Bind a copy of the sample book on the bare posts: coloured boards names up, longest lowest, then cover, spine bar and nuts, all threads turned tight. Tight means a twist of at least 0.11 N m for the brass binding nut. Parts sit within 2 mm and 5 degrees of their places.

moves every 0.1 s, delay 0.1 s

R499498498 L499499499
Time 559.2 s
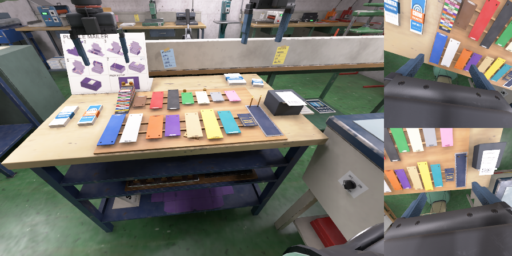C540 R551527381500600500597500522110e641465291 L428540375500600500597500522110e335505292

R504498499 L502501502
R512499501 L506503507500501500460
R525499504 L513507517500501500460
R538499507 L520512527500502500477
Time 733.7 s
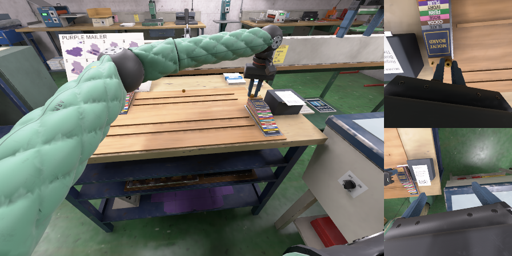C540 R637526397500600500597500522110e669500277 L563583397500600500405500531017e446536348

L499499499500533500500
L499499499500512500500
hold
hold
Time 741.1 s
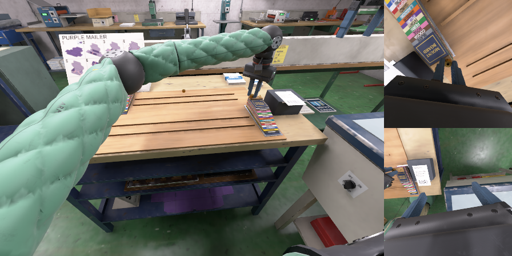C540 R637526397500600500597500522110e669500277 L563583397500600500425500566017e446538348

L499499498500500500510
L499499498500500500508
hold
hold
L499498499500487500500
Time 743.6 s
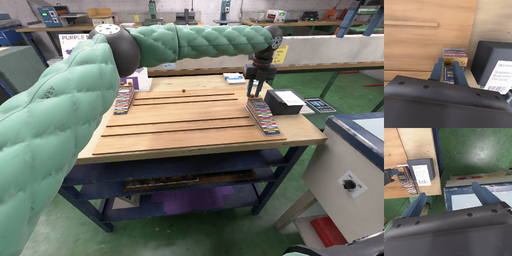C540 R637526397500600500597500522110e669500277 L563583397500600500600500500025e447524345

L498498499500445500500e510493497
L499498498500444499500
L499498499500444500500
L499498499500445500500e511495497
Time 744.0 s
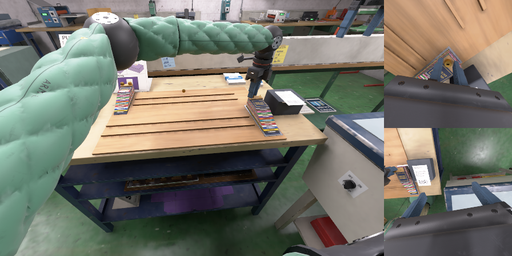C540 R637526397500600500597500522110e669500277 L563583397500600500567500574025e447519344

L499498499501446500500
L499497498501458500500
L499499498500480500500e510501499
hold
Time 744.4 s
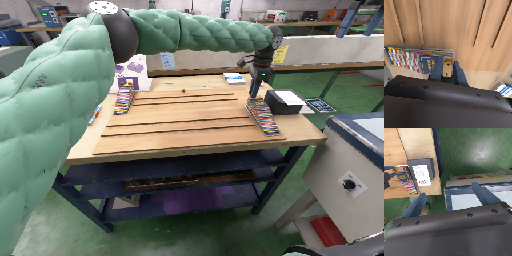C540 R637526397500600500597500522110e669500277 L563583397500600500505500600025e448514343

hold
L499498499500501500489
hold
hold
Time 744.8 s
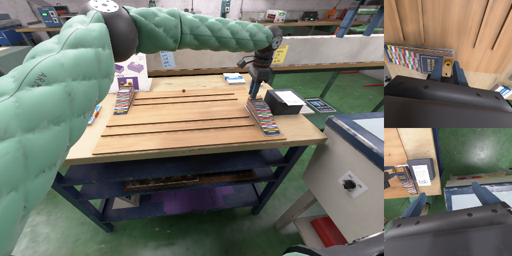C540 R637526397500600500597500522110e669500277 L563583397499600500504500600025e449513342

hold
hold
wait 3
L500498499500523500500
L500498499500546499500e505519505
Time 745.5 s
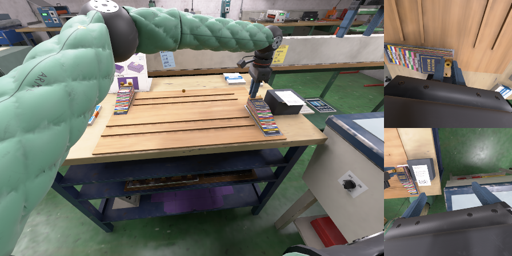C540 R637526397500600500597500522110e669500277 L563583397499600500504500600017e449513342

L499498499500555499500
L498499499500554500500e505519505
L499499499500554500500
L499498499500555500500e507518504
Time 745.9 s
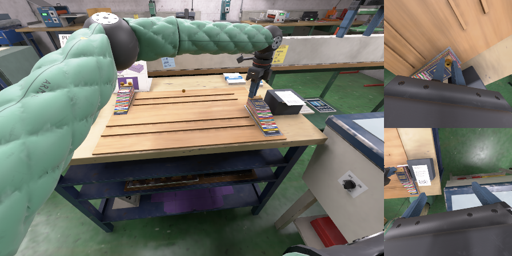C540 R637526397500600500597500522110e669500277 L563583397500600500577500563017e447519344

L499498499500556500500
L500499499500555500500e509516503
L500499499500554500500
L500499499500556500500e508515502
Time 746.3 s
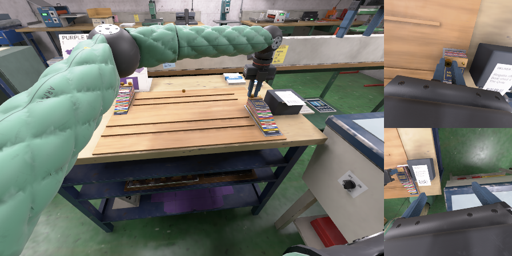C540 R637526397500600500597500522110e669500277 L563583397500600500599500485017e446524345

L500499499500555499500
L500499499500554499500e507513502
L499499499500554500500
L500499499500554500500e509512501
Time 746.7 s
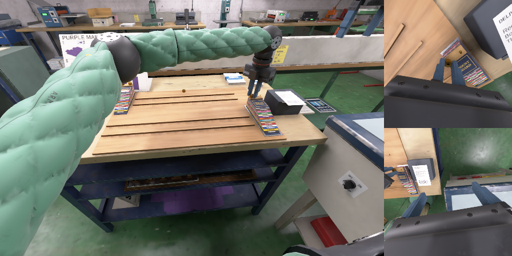C540 R637526397500600500597500522110e669500277 L563583397500600500563500423017e446528346

L500499498500554500500
L500499498500555500500e508512501
L500499498500555500500
L500499498500556499500e507511501
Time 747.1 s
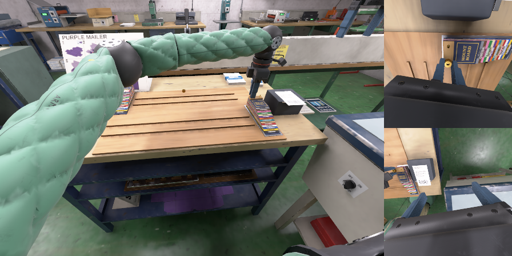C540 R637526397500600500597500522110e669500277 L563583397500600500487500401017e446532347

L500499498500555499500
L499499498500555500500e509511501
L499499498500556500500
L500499498500555500500e508509500
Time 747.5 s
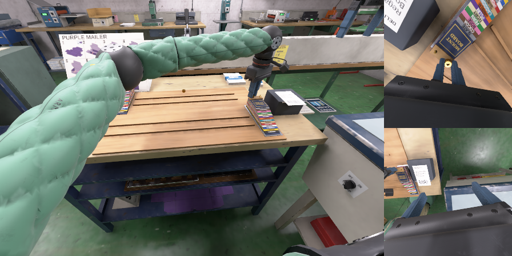C540 R637526397500600500597500522110e669500277 L563583397500600500413500451017e446534347

L500499498500555500500
L499499498500555500500e508507500
L499499498500554500500
L499499498500551500500
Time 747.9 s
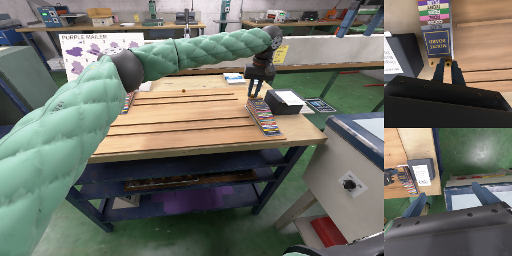C540 R637526397500600500597500522110e669500277 L563583397500600500403500522017e446536348

L499499498499532500500e509507500
L499499498499511500500
L500499498500502500500
hold
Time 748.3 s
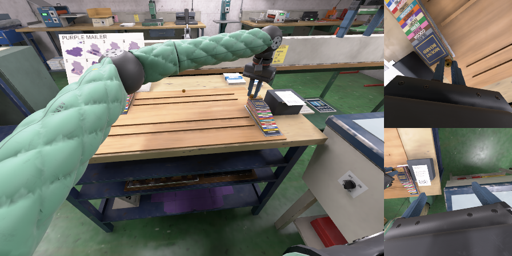C540 R637526397500600500597500522110e669500277 L563583397500600500424500566017e446537348

L499499498500500500510
L499499498500500500508
hold
hold
L499498499500496500500
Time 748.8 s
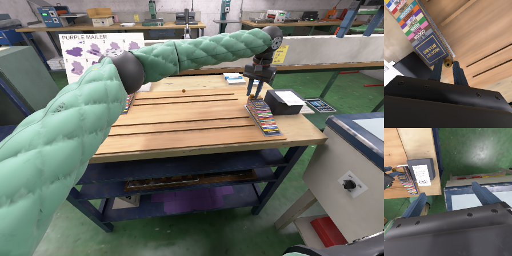C540 R637526397500600500597500522110e669500277 L563583397500600500425500566025e446537348

L499498499500478500500
L499498499500459499500e508501500
L499498499500450499500
L499497499500449500500e508500499
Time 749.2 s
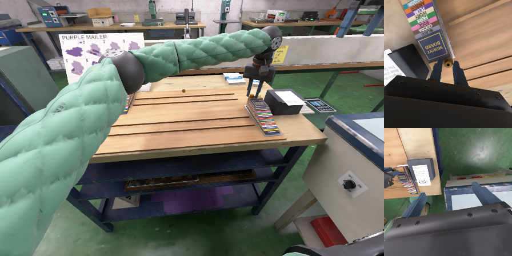C540 R637526397500600500597500522110e669500277 L563584397500600500408500539025e446537348

L500498498500449500500
L500498499500448500500e509498499
L499498499500448500500
L499497499500450501500e509497498
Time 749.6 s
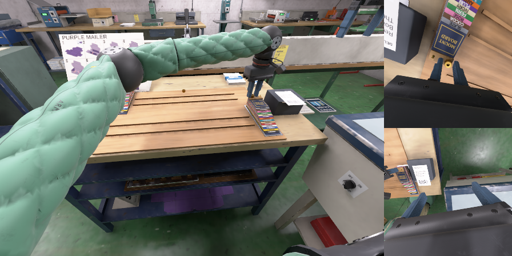C540 R637526397500600500597500522110e669500277 L563583397500600500404500472025e446535348

L499498498500449500500
L500498499500448500500
L499499499500448500500e509498499
L499498498500449500500
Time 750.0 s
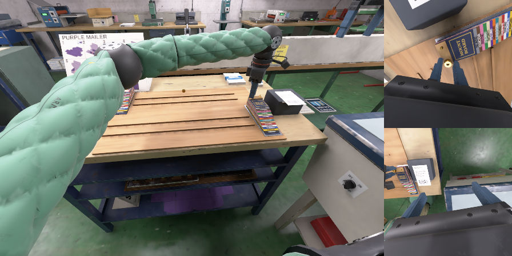C540 R637526397500600500597500522110e669500277 L563583397500600500460500409025e446533347

L499497499500448500500e510497499
L499498499500449500500
L499498499500449500500e510497499
L499499498500449500500
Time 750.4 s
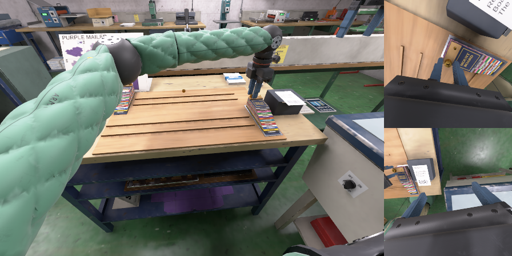C540 R637526397500600500597500522110e669500277 L563583397500600500535500406025e446530347

L500498498500450500500e509497498
L499498499500449500500
L499498499500449500500e509496498
L499499499500449500500
